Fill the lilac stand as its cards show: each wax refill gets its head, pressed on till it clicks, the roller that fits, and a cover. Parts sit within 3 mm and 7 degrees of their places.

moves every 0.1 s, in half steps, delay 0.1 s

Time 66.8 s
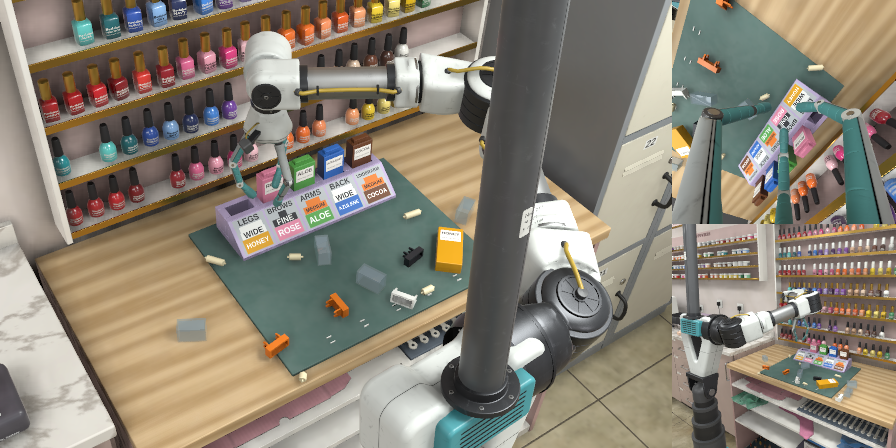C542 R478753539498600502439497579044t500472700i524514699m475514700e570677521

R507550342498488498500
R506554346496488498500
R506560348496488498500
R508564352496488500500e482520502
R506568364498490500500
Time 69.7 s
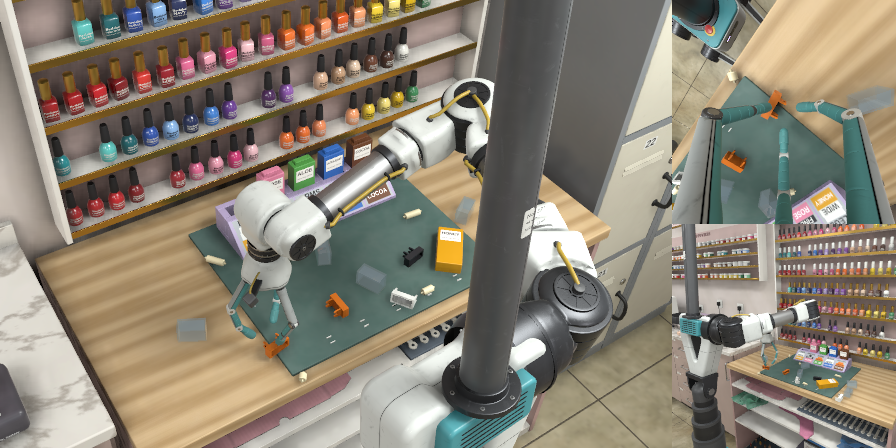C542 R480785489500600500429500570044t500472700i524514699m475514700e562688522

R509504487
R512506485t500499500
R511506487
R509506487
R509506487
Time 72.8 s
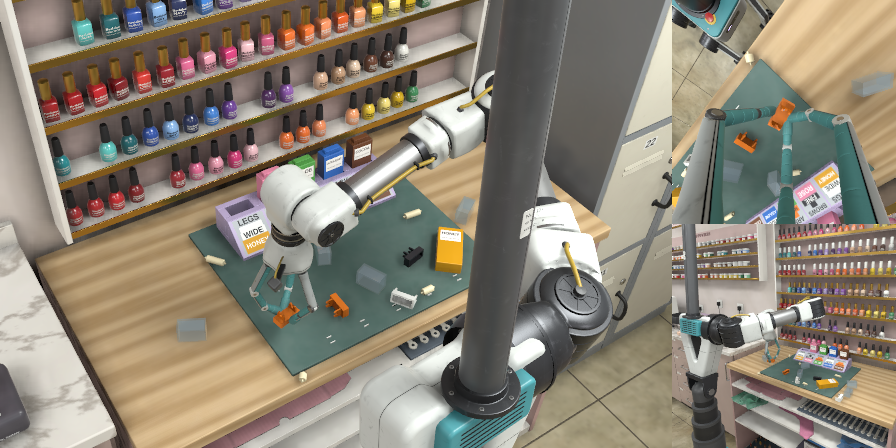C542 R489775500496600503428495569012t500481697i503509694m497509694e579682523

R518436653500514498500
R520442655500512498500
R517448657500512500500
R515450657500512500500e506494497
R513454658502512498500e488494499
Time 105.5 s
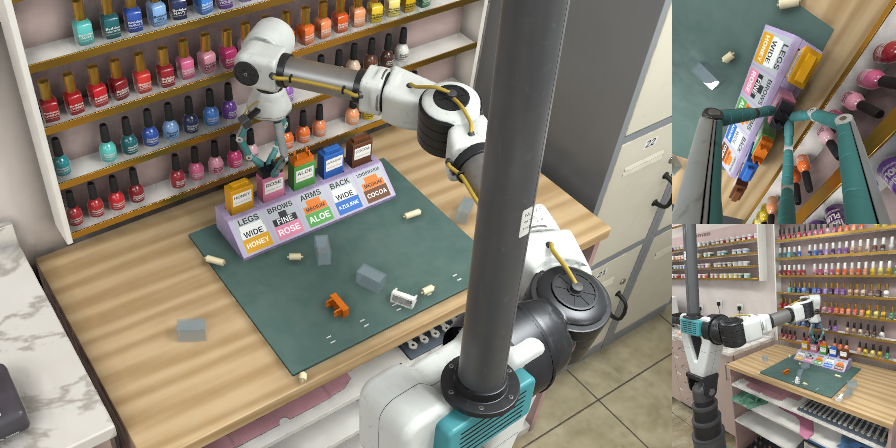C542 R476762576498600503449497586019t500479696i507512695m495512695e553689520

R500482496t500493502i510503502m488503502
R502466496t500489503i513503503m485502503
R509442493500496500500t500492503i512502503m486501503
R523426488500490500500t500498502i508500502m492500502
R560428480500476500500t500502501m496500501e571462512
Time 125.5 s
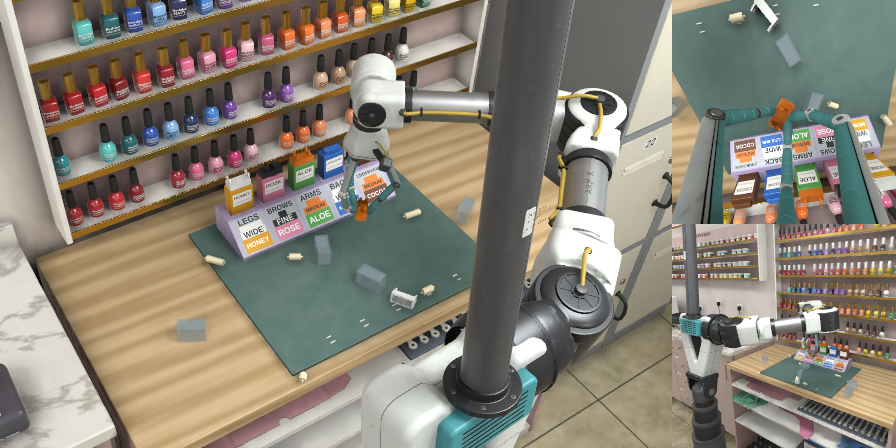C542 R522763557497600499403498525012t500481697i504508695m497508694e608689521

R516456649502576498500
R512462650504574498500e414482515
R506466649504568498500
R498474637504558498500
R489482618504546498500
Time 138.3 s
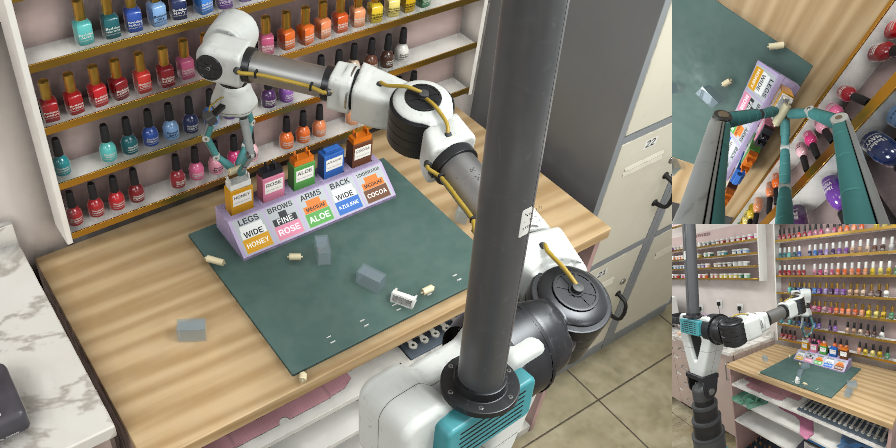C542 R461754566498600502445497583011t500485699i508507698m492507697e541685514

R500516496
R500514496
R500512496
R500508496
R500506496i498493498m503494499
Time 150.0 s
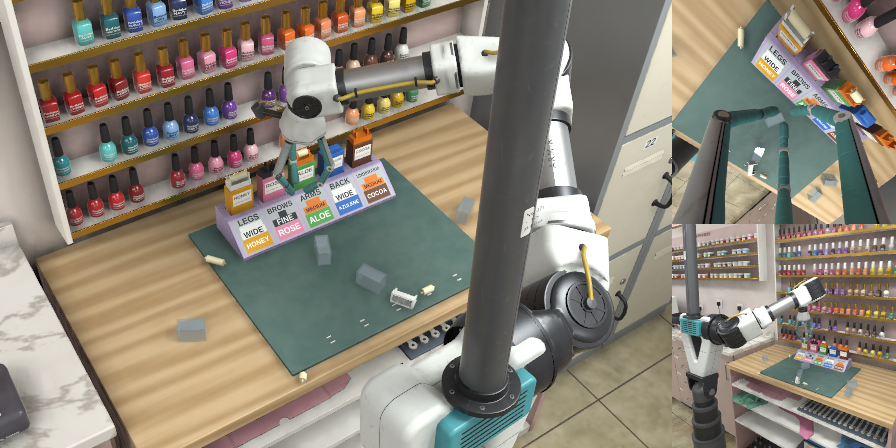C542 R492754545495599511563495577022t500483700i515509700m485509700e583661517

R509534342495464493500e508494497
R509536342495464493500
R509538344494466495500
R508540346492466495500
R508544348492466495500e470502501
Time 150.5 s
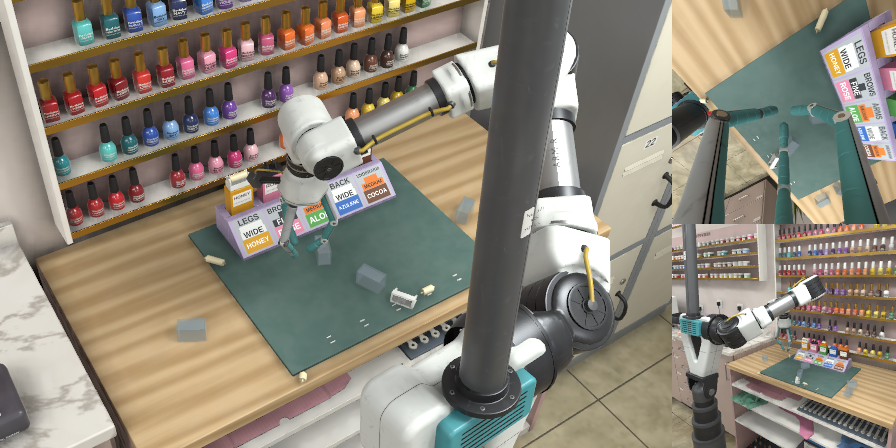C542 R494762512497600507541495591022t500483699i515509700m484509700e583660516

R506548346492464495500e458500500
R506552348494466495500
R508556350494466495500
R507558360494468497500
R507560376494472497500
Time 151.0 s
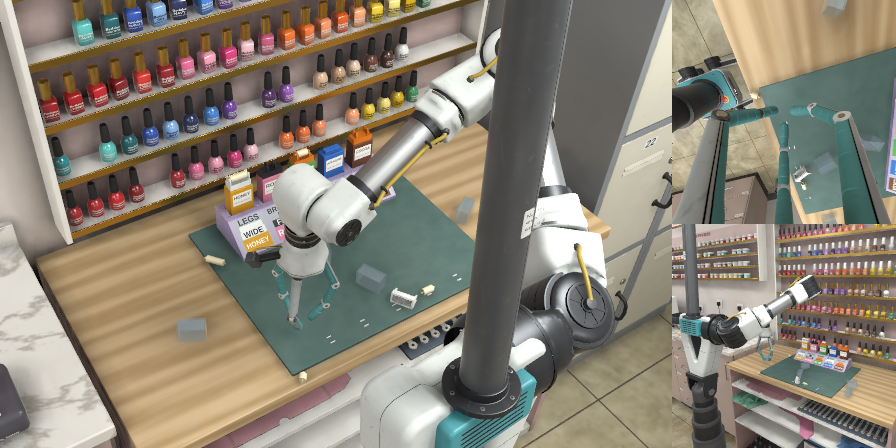C542 R496774480499600503517497599022t500483699i515509700m484509700e569661515

R504554404494478499500
R505546436496486500500
R502532466e476520501
R502516484
hold
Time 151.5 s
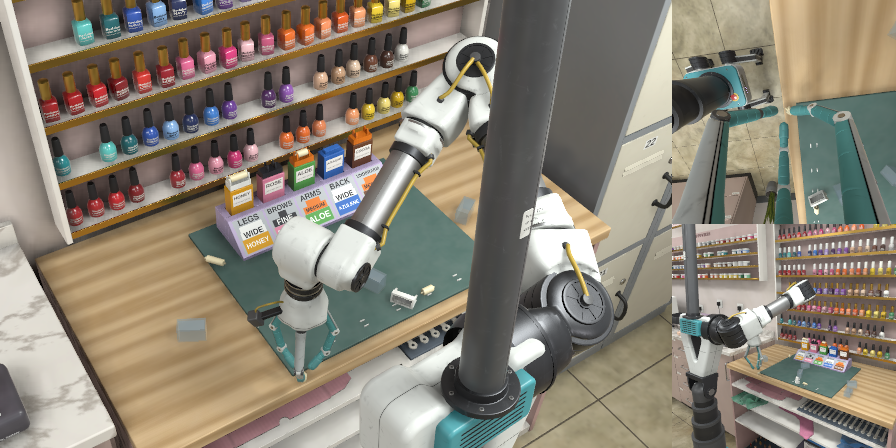C542 R496783467500600501506499600022t500483699i515509700m484509700e560666516

hold
hold
hold
hold
R500512498
R500526498500500498500
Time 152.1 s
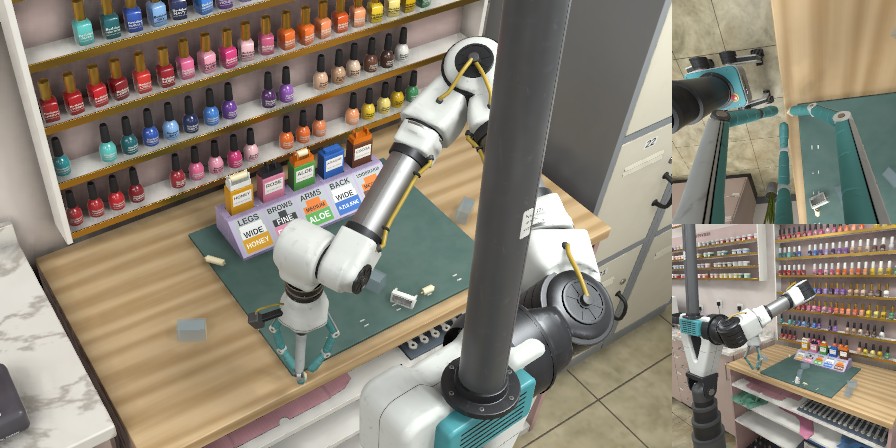C542 R496783466499600500506500600022t500483699i515509700m484509700e560666516

R500540498
R500540498
R500534496
R500522498
R500512502
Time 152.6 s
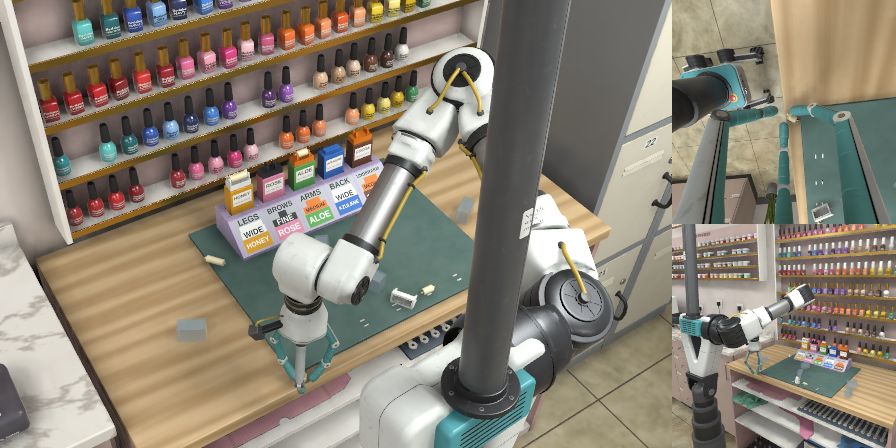C542 R497791466500600500506500600022t500483699i515509700m484509700e557672517

R499504506t500501501i499499500m502499500
R499502508t500502499i496497498m505497498
R499502506t500501500i499499500m501499500
hold
Rt500501501i498501501m501500501
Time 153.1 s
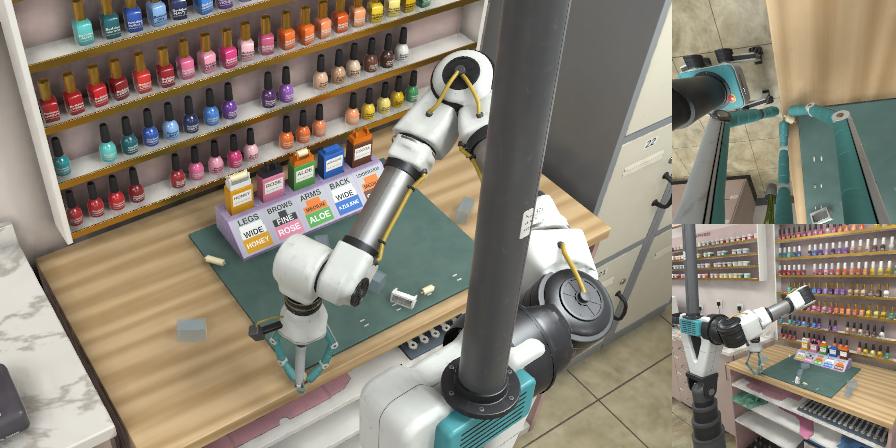C542 R497792468500600500506500600018t500484699i514506699m487507700e558673517

Rt500502500i496500500m504498499
Rt500503499i495500499m505497498
Rt500503499i494499498m505498498
R500496498m504498499
R500486498i495500499
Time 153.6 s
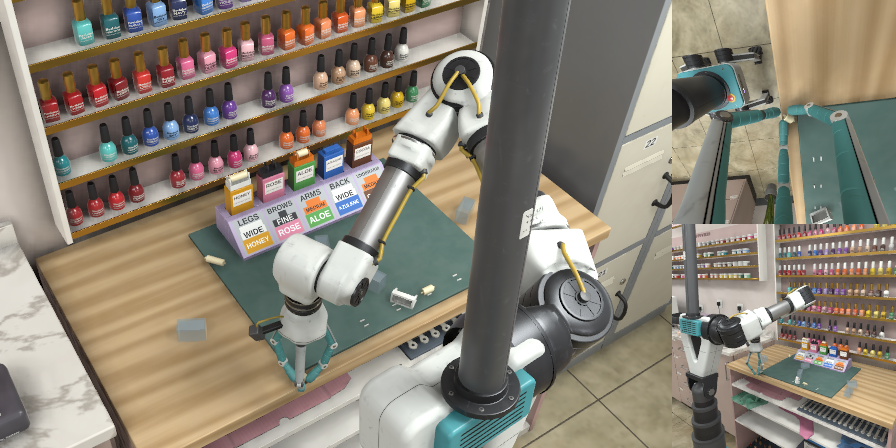C542 R497792468500600500506500600013t500488699i513504699m489505699e558673518

R500472502e513478495
R498450520502506502500t500499501i498502500m500501500e533464495
R494434542502514502500i498502500m500502500e549456495
R488422577504524502500i498502500
R485420605504532502500
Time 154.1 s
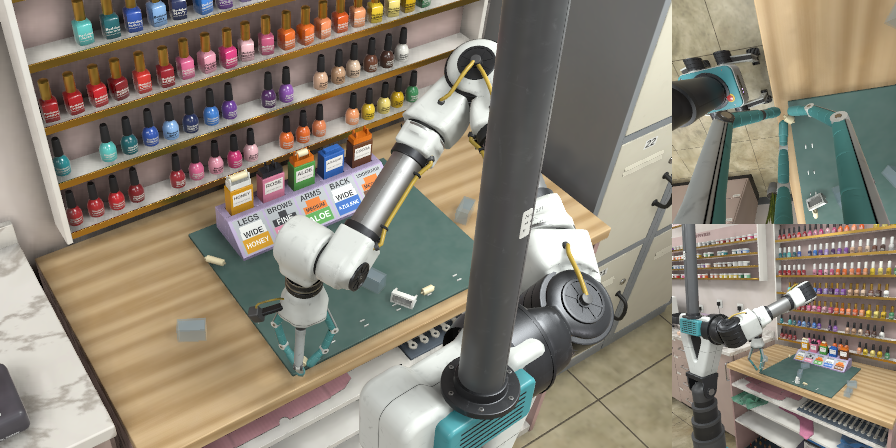C542 R496782475499600501513499599015t500487700i512507700m487507700e565665517

R482424627504538502500m502500500
R480428635504540504500e564482499
R479434639506540505500i498500500m503500500e551484497
R477438640506540505500e538490498
R477442642506540505500i497500499m503499499e526494499
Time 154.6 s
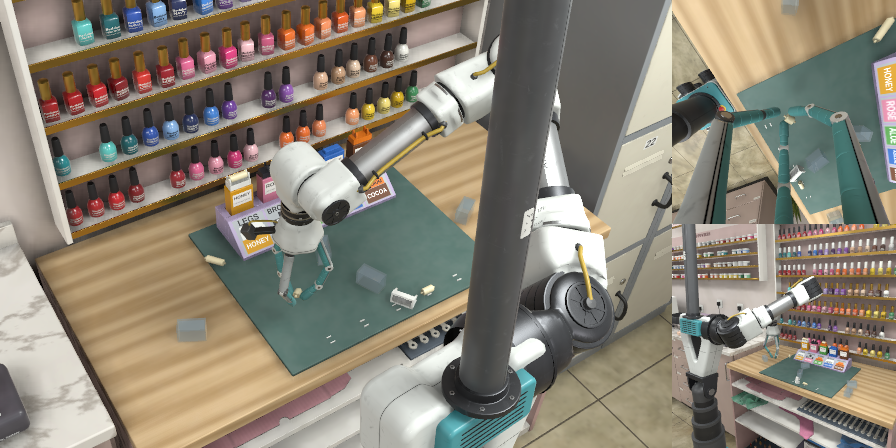C542 R491768504497600504541497591015t500487700i512507700m488508700e577661516

R477446644505540507500m503499499e516498500
R477448644505540507500
R474450646505540507500i497500499
R472454646505538507500m504499499
R468458645505538507500e465514504
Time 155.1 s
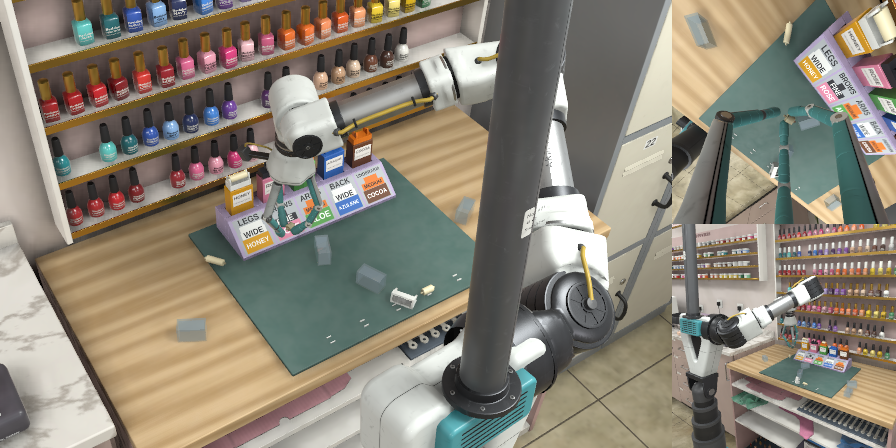C542 R486757536494600508566498575014t500487700i512507700m488507700e578662517

R468464645505536507500i496500499m504498499e455516503
R465466643505534507500i496499499e439518502
R464474633505530507500
R463482617504524504500
R469492585m504499498
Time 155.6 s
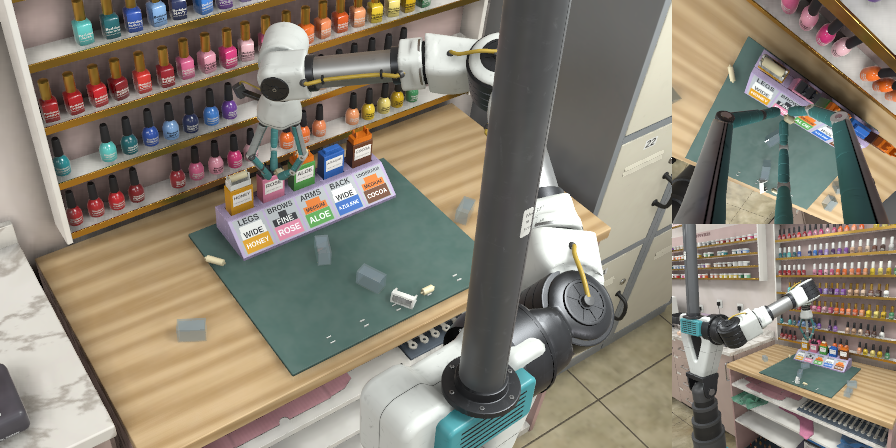C542 R478751566492599511582500558014t500487700i512507700m488506700e566666517

R476498554502508502500
R487500527i495499498m505499498
hold
hold
R498496496502500500500
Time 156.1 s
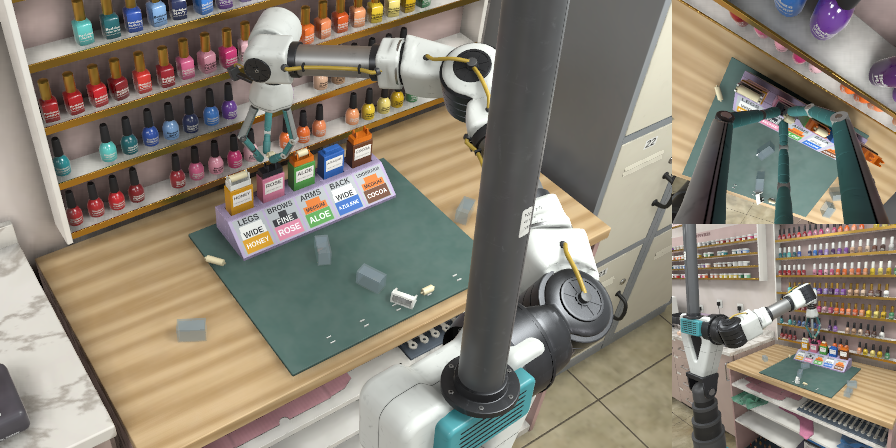C542 R475751574492599512584500555013t500487700i512506699m488506699e560669517

Rm505500499
hold
hold
Ri495500499
hold
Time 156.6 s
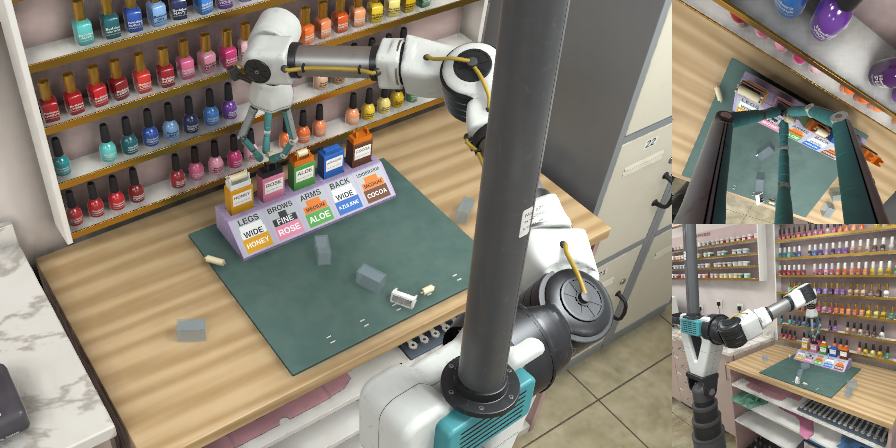C542 R475751574492599512584500555014t500487700i512506699m488507699e560669517

R500502496500496500500
R498508496500492498500i494499499
R498516496502490498500
R498518496502490498500
R498518496m506499499
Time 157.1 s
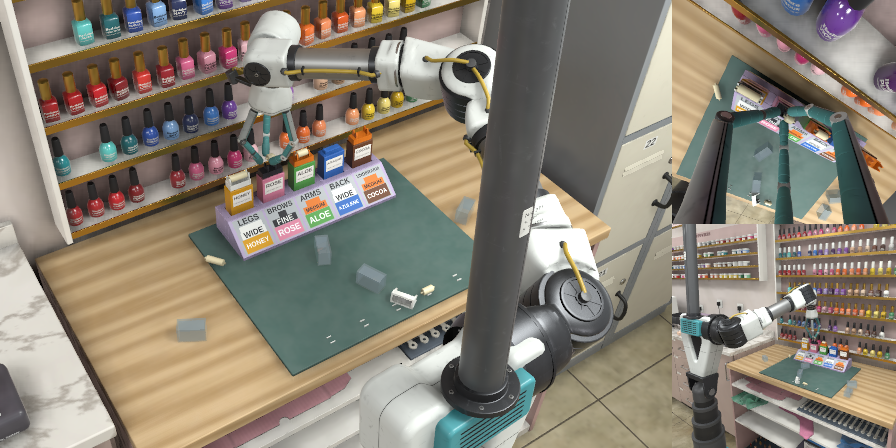C542 R474754574492599513581499559014t500487700i511506700m488507700e560670517

R500514498
R500512498
R500510496
R500508496m506499498
R500506496
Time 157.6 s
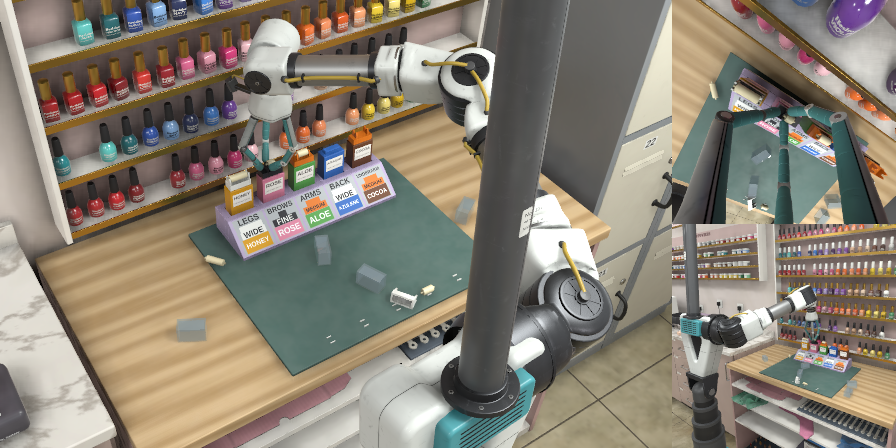C542 R475757574492599513580499560014t500487700i511506700m488507700e560672518

R500504498
Ri494499498m506499498
hold
Ri494500498
hold
hold
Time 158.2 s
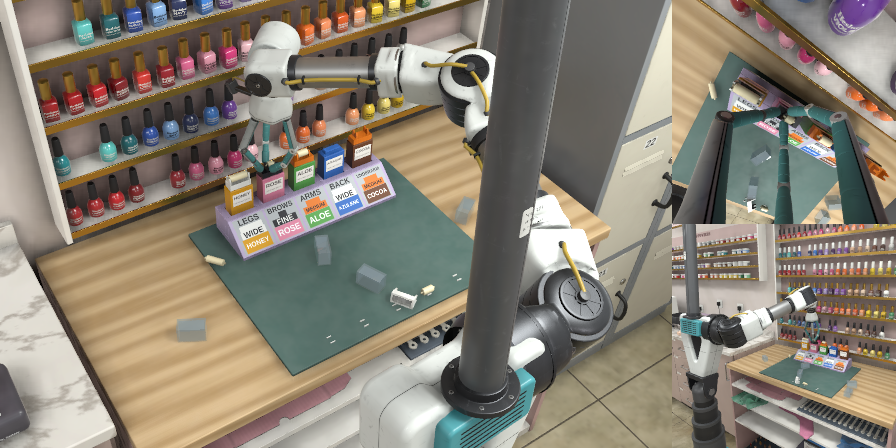C542 R475758574492599513580499560013t500487700i512506699m489506700e560672518

Rt500497500i497502498m503501498
Rt500492500i501504498m499504498
Rt500493500i502505499m498504499
Ri503504500m497503500
R500494496t500498500i505503501m495503501e492496497
R498480496t500493500i510503501m490504501
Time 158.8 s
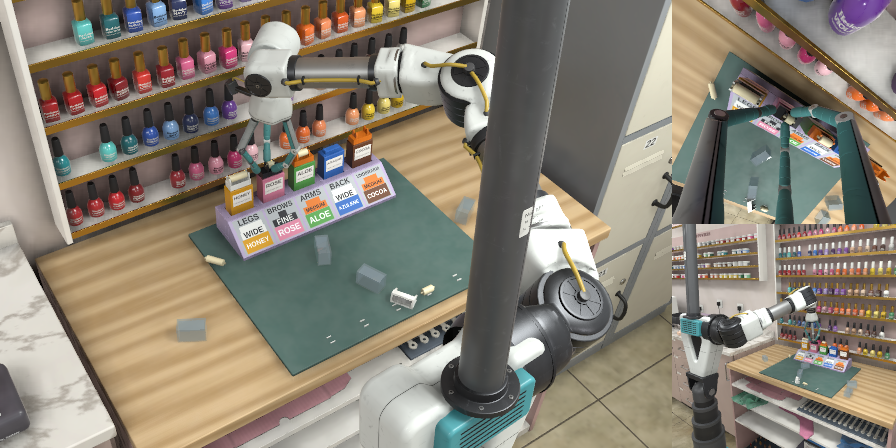C542 R475758574492599513580499560025t500479700i514511698m486510698e560672518

R503464492t500489500i513504501m487505501
R514452481500496498500t500491500
R536454466498494496500
R567470441499488494500
R595492418497484492500e608470504
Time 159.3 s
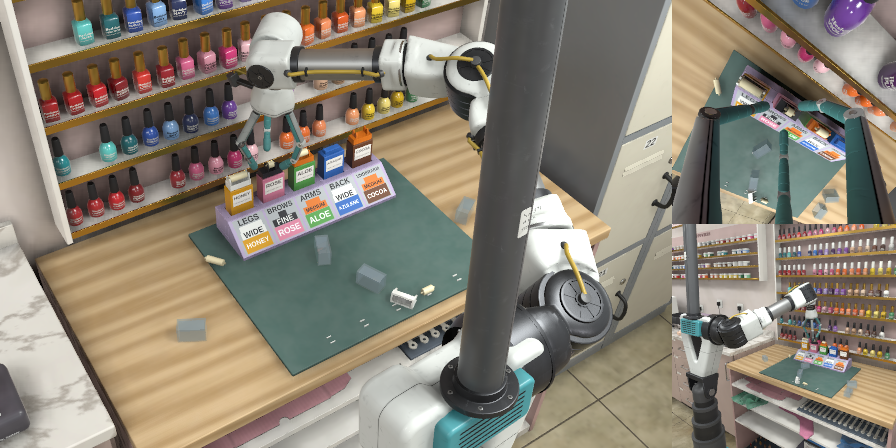C542 R478751570493599512579498562051t500468700i528516699m472516699e566666517

R615516400497480490500e629478502
R624532393495478489500e625488499
R626548391495478489500e621502497
R622556392495478489500e623528499
R620564392495480489500e621550501
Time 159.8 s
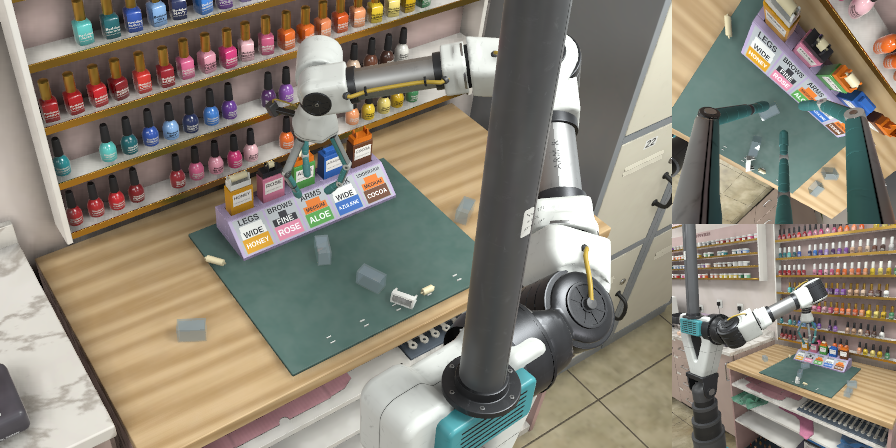C542 R503756550498599510568494573052t500468700i528516699m472516699e594664517

R616572396495480489500
R604578409495482491500e597570498
R587578423495484491500e579570498
R558566446
R534548467
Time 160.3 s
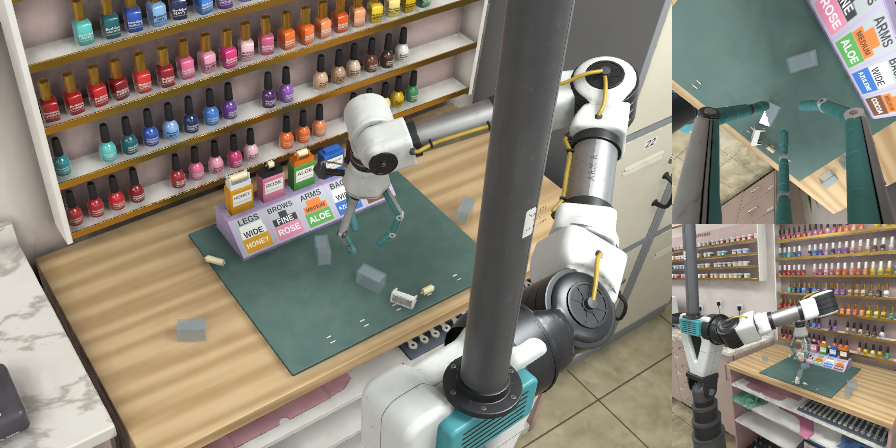C542 R526772531503600507558492581052t500468700i528516699m472516699e613677517

R514528483498498498500
hold
hold
hold
hold
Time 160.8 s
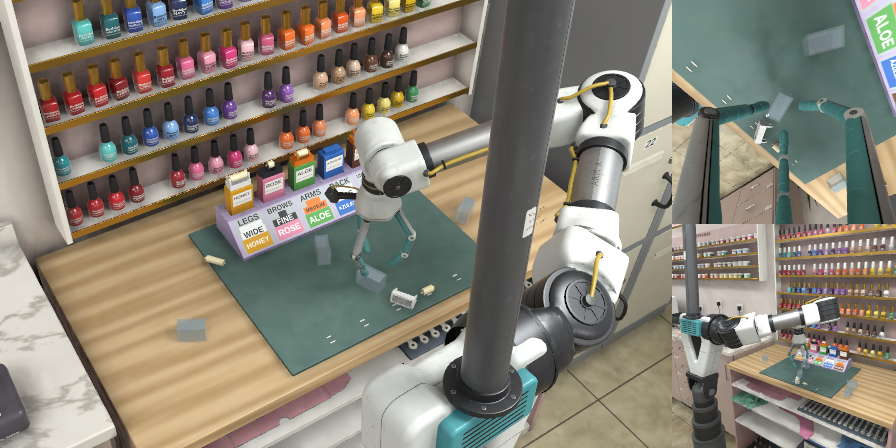C542 R529778528504600506556492582052t500468700i528516699m472516699e614679517

R498510498500498500500
R498526498e506524505
R498540496500498502500e505540507
R498542498e507542507
R500534498
R500522498t500503500i498499500m502499500
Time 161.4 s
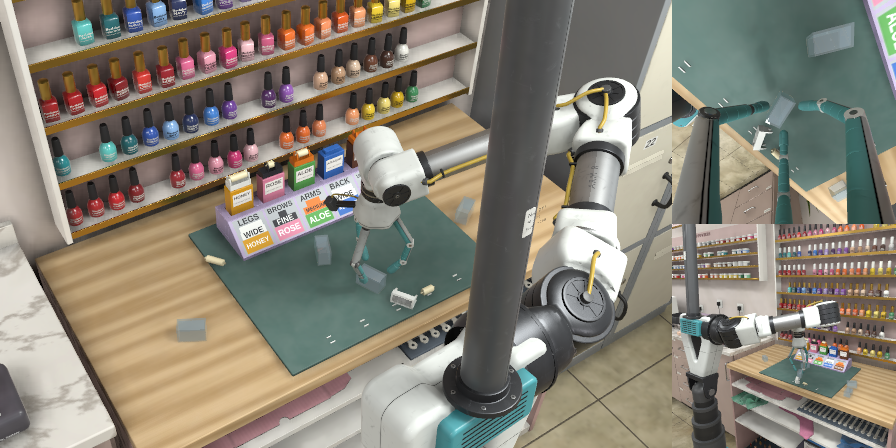C542 R529784528503600506555493583052t500468700i528516699m472516699e614685518

R498512498t500509500i493496500m507496500
Rt500512500i490494500m510494500
Rt500506499i493496499m507496499
Rt500518494i478487492m522487492
Rt500533486i461477480m539477480
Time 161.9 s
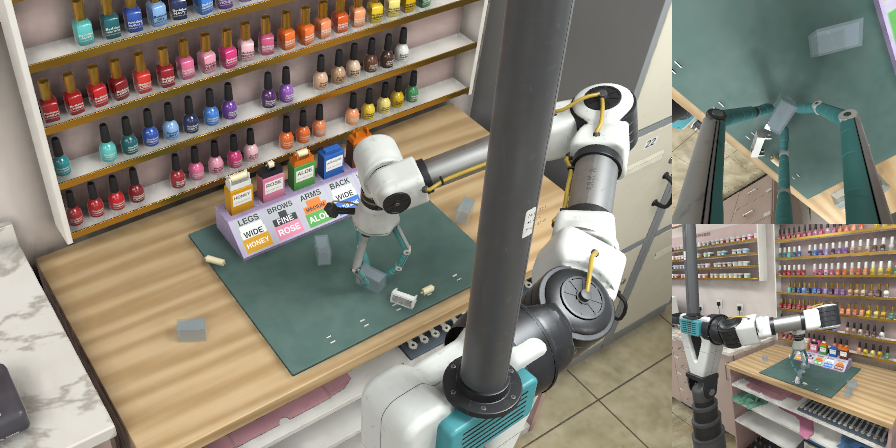C542 R529787528503600506555493583035t500476700i520512699m480512699e614686519

R500496496t500540482i455472474m545472474
R500484496t500540482i474474483m526473483
R498468498500498500500t500535486i481474487m520474487
R481444506500488500500t500533487i483473488m517473488
R460424514500476498500i484473489m516473489
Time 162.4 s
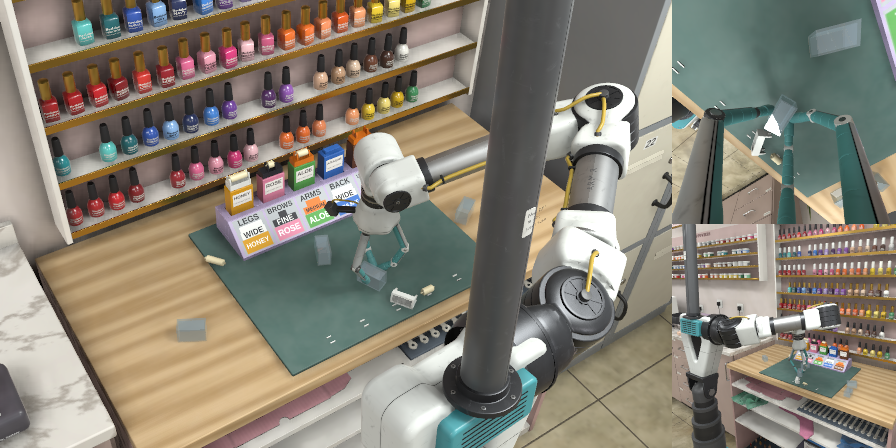C542 R529784528503600506555493583018t500478698i504511694m496511694e614685518

R429410527498460498500t500533487i486474489m514474489
R405406538498448498500i487475489m513474489e420450512
R386408546496438500500i488475490m512474490e402452512
R378412551496434500500i487474489m513474489
R373422555498432500500t500536486i487473489m513473489
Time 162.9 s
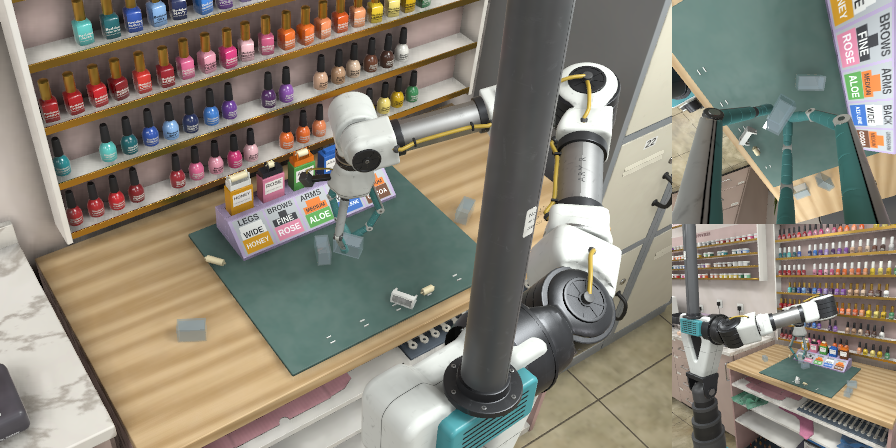C542 R512766536502600505524495597017t500476698i505509695m496509695e597675520

R371428559498432500500
R373434561500432500500t500538484i487472488m513472488e375492501
R370438565500434502500e368496494
R372444569500436502500t500540484i487471488m513471488e359504487
R374454573500440502500t500541483i486470487m514470487e347518480
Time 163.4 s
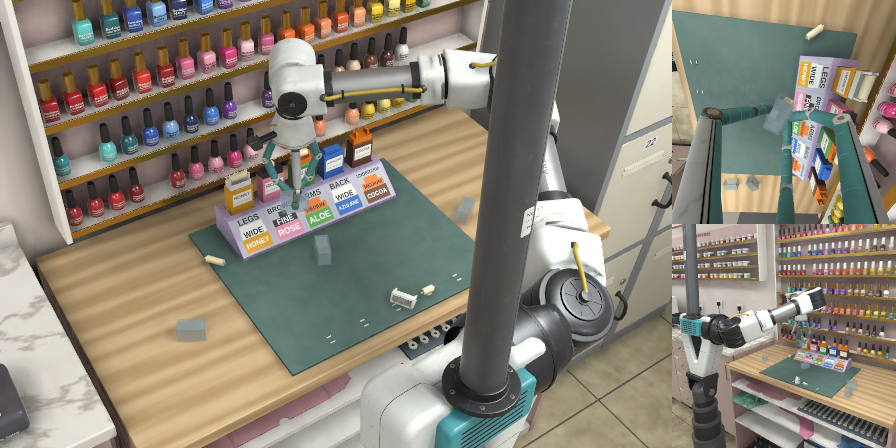C542 R484752549500600503475497597017t500475698i505509694m496509695e569672520

R385466574500448502500t500543482i485469486m515469486
R402478570502460502500i486469487m514469487
R432488557502474502500m513468487
R458496540i487468487m512468487
R482500522
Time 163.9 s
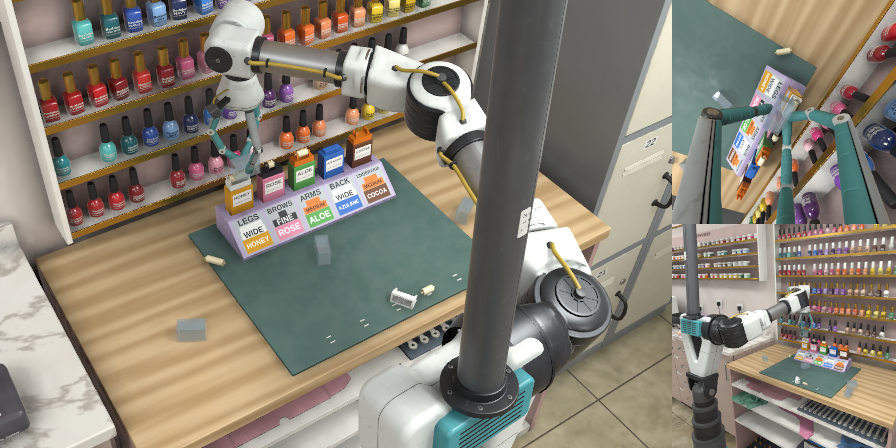C542 R462746563498600502446498584016t500475698i505508694m495508695e541678513

hold
R500496500504500500500t500542483i469477479m531477479
R502496498
hold
R500498496500500500500t500540484i471475480m530475480
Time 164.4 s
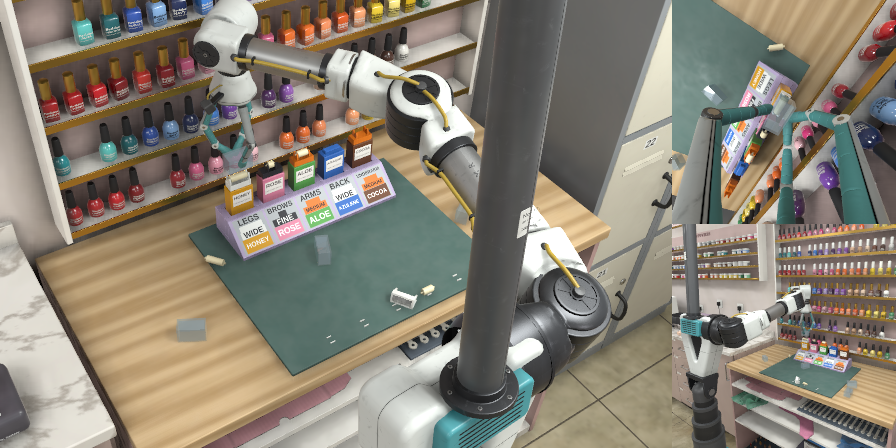C542 R461747566498600503445496583017t500476697i504510694m496510694e539679512

hold
Rm529475480
Ri471476481
Rt500539485m529476481
Ri472476481
R500502498
R500506498m528476481
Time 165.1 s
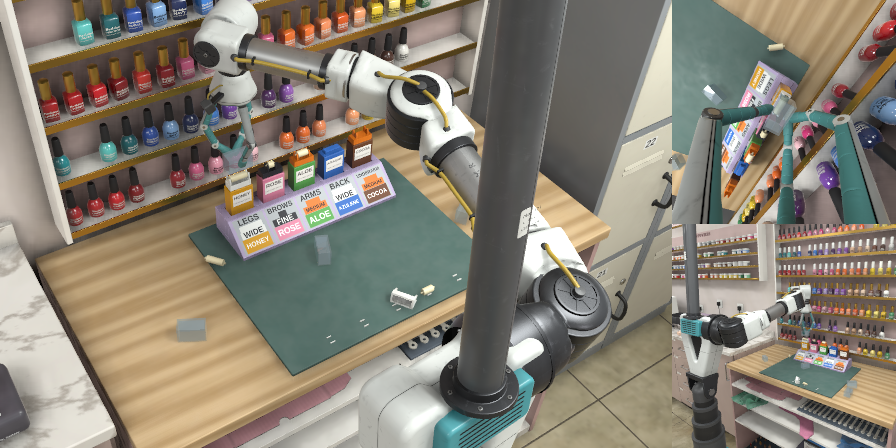C542 R460747566498600503445497583017t500476697i504510694m496510694e539679512

R498510498502500500500
R498512496t500538485
R500512496
R500512496
R500512496e492504497
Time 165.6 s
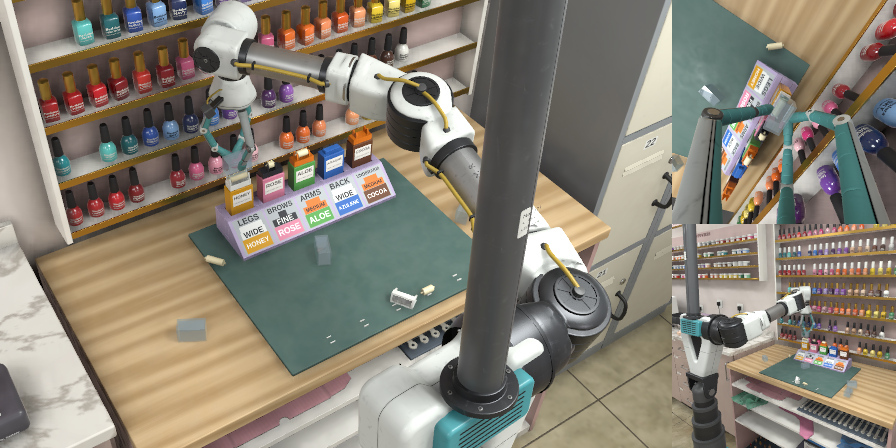C542 R460749566498600503445496583017t500476697i504510694m496510694e540681513

R500512496
R500510496
R500510496
R500512496
R500514496
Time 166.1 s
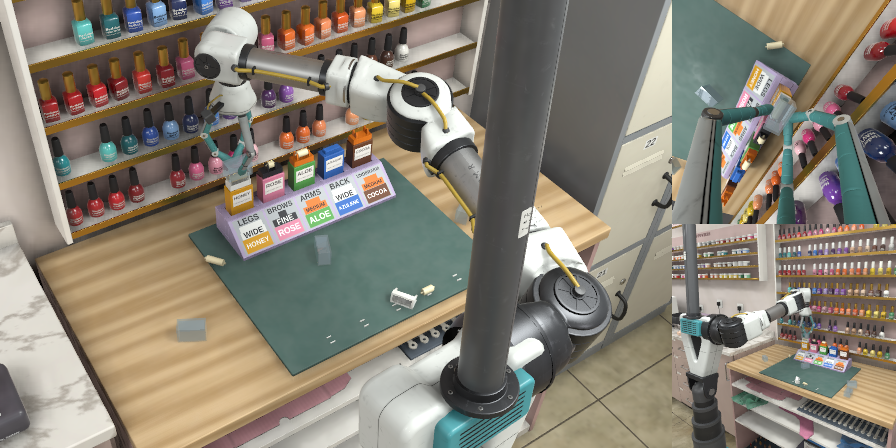C542 R460752566498600503445496583017t500476697i504510694m496510694e540681513

R500512496
R500512496
R500512496
R500512496
R500512496
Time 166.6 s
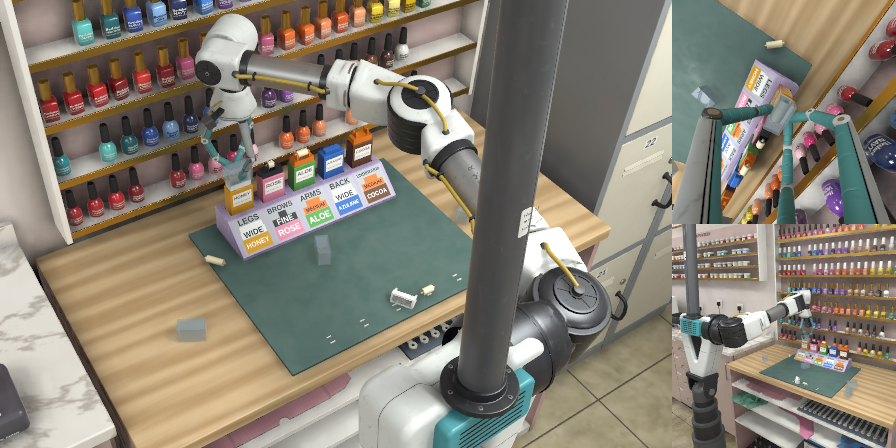C542 R460756566498600503445496583017t500476697i504510694m496510694e540683513

R500512496
R500510496
R500510496
hold
R500504496
